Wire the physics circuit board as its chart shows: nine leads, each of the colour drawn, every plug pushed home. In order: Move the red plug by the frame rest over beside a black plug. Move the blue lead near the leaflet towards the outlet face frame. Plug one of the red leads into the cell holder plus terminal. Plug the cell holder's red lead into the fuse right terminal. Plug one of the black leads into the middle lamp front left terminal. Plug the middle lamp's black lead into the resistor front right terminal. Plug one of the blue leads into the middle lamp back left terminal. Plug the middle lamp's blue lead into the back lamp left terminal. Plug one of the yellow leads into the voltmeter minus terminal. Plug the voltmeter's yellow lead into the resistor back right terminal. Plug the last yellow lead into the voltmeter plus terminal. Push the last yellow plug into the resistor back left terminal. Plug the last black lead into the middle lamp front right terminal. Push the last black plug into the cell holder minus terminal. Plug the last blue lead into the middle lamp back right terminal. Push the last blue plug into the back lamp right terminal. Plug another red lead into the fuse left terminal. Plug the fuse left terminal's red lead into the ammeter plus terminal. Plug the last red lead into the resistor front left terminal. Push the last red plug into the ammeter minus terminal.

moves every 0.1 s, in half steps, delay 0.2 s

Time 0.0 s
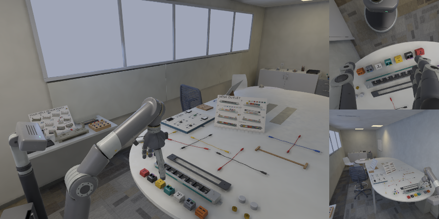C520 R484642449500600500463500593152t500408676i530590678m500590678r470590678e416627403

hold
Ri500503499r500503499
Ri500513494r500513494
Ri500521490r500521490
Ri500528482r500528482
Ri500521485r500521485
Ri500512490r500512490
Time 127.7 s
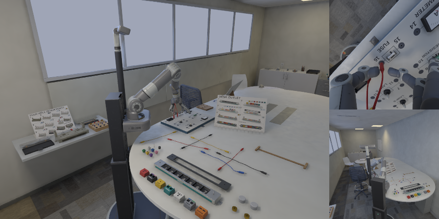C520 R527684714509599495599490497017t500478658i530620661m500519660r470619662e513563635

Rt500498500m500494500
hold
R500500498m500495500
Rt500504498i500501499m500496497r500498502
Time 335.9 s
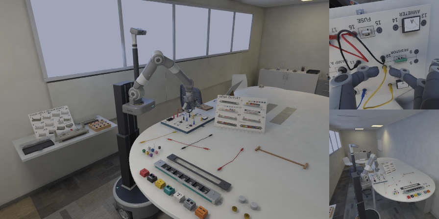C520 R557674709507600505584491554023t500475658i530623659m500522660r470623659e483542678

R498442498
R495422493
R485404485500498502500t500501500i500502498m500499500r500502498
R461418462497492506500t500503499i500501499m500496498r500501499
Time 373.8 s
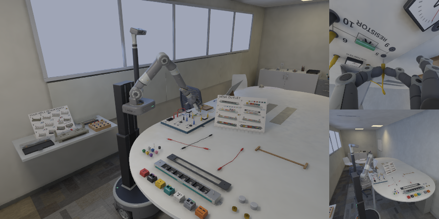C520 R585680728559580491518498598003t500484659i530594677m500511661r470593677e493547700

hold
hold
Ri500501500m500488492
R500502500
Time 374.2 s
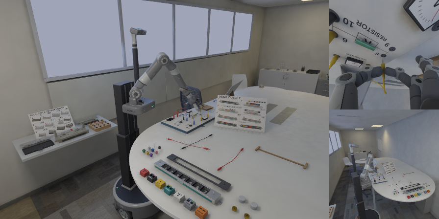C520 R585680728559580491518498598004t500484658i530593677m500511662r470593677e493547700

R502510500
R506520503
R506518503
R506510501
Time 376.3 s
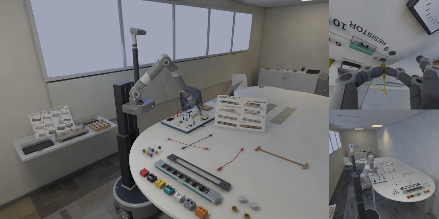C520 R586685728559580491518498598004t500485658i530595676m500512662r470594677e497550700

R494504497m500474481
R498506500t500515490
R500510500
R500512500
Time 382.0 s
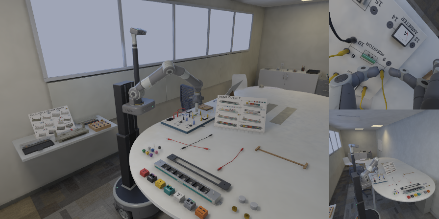C520 R576680729502600509519491598022t500476658i530624657m500521660r470624657e505563675

R500408498504522496500e456456494
R499402490505528494500e448450497
R500408480505532494500e444452497
R501426462507534493500
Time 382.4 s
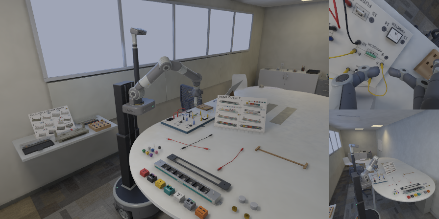C520 R576665729505599510527489596020t500477658i530624657m500521660r470624657e497555674

R503444440509536493500
R505462426511538493500
R505478422513540493500
R505490422513540493500
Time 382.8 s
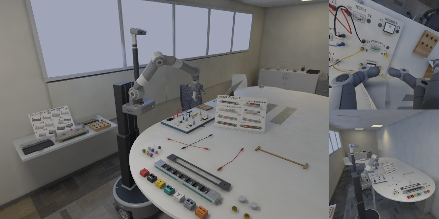C520 R577647719515598513554481582020t500477658i530624657m500521660r470624657e484545672

R505498422512540495500
R505500422514540495500
R505500422517540493500
R503500424517540493500
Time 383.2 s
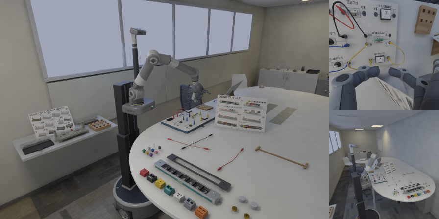C520 R578645701524596517575471559020t500477658i530624657m500521660r470624657e474540667

R503500426517542493500
R504502428519540494500
R505502426521540494500
R505502426522538496500
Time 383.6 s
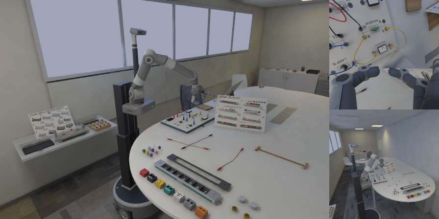C520 R579645686534592519587462532020t500477658i530624657m500521660r470624657e467539662

R502502428522538496500
R505506426524538496500e478514454
R505510426524538496500
R505516426524536496500
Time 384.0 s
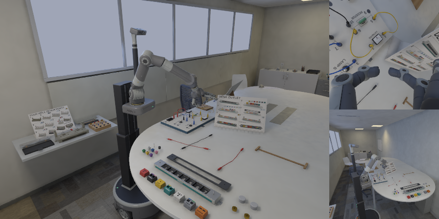C520 R580645668544587523589456493020t500477658i530624657m500521660r470624657e462540655

R505522426527534494500
R504526428528534497500
R502532428528534497500
R504540430526532496500
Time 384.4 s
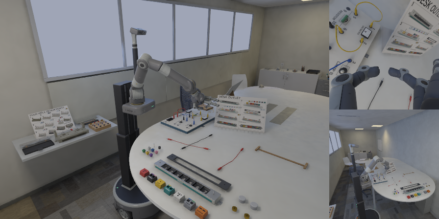C520 R581649652554580526582459460020t500477658i530624657m500521660r470624657e458545644

R504548432526530498500
R504554432526528498500
R504560434526528496500
R502566432526526498500
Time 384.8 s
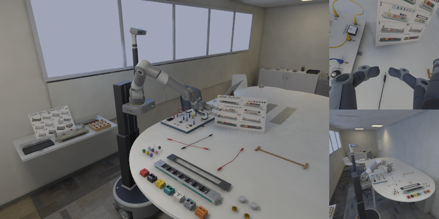C520 R583659636561574529568470433020t500477658i530624657m500521660r470624657e457555631

R502568432524522498500
R505568440518518498500
R504566452514512499500
R500552472508506499500
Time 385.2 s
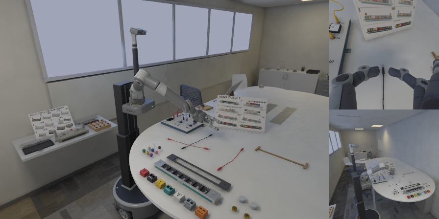C520 R584673621568567531554484417020t500477658i530624657m500521660r470624657e455572618

R499536490
R500516500498502500500
R500504502
hold
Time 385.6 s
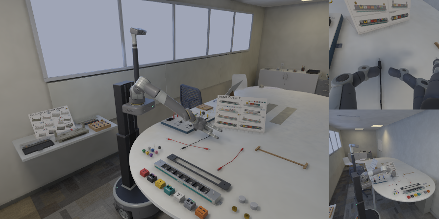C520 R584684615569565532550488414020t500477658i530624657m500521660r470624657e456584611

hold
hold
R508508505500496500500
R513516511500490500500
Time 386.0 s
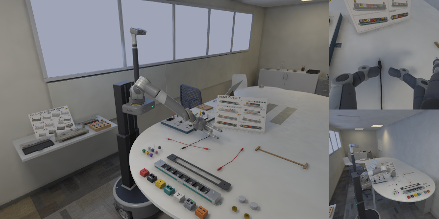C520 R584684616569565531550488414020t500477658i530624657m500521660r470624657e456584612

R519520514498486502500
R521522514498484502500
R519526516500482502500
R517532514500486500500
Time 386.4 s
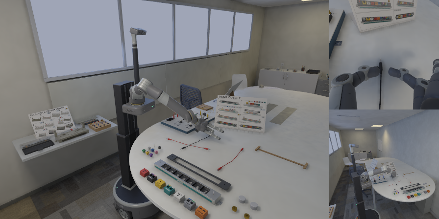C520 R587687618566566536557487419020t500477658i530624657m500521660r470624657e460587611

R511530509500492500500
R504528504
R500520502
R500512500t500504500m500496500
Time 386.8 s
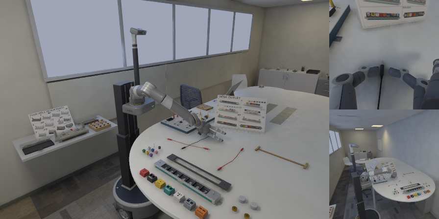C520 R590694621562566542564488424020t500477658i530624657m500521660r470624657e466594611

R500504498t500505500m500495500
hold
Rt500504500m500495500
Rt500504500m500495500
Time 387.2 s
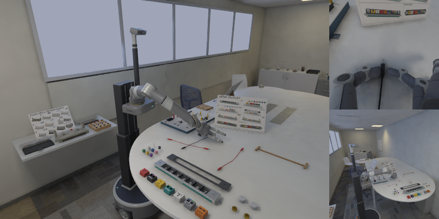C520 R590696621562566542564488424014t500480658i530624657m500517660r470624657e467596611

R500500500m500495500
Rt500504500m500495500
Rt500504499m500495500
Rt500502498m500496498r500500501
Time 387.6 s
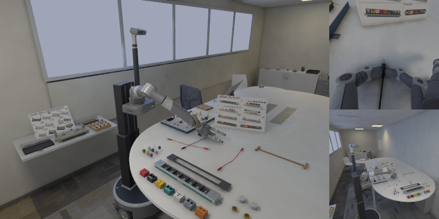C520 R590696621562566542564488424005t500484658i530624657m500512660r470624657e467596611

Rt500507495i500495505m500487492r500496504
Rt500512491i500493506m500479485r500493506
Rt500514490i500493506m500477483r500493506
Rt500516490i500492506m500475483r500492506
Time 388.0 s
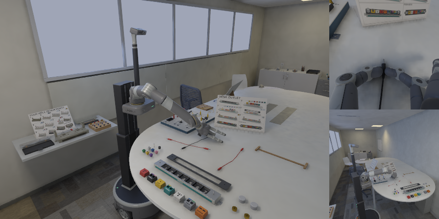C520 R590696621562566542564488424004t500484658i530624657m500512661r470624657e467596611

R500498502500500500500i500492506r500492506
R500494502i500492506
R500486502i500492505r500492506
R500480500i500492505r500492506
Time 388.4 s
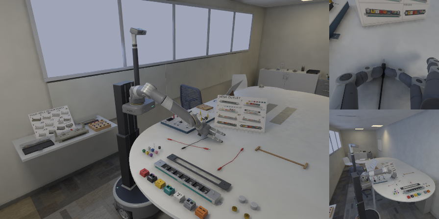C520 R590696621562566541564487424004t500484659i530613666m500511661r470618662e467596611

R500486500i500492505r500492505
Ri500492504r500492505
Ri500494503r500492505
Rr500492505
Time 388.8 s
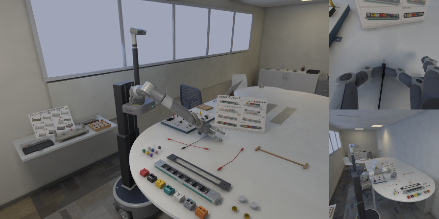C520 R590693621562566541564487424004t500484659i530604672m500511661r470609669e466593612

Ri500496502r500492504
hold
Ri500496502r500496502
Ri500497501r500495502
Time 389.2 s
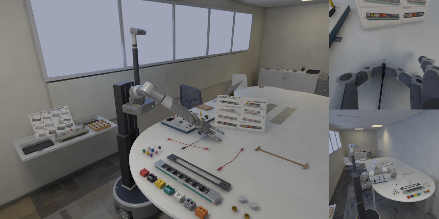C520 R590693621562566541564487424004t500484659i530598675m500511661r470600674e466593612

R500498500
R500492500
R498486500
R494476497500500502500
R493466493498500504500
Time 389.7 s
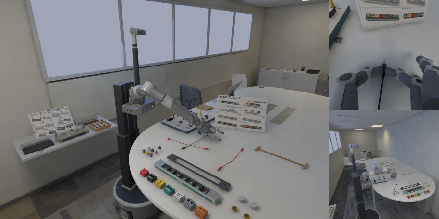C520 R590692621562566541564487424004t500484659i530594676m500511661r470595676e466593612

R489456491495500508500
R485448489495500512500
R479438484493500513500
R474430482488500517500
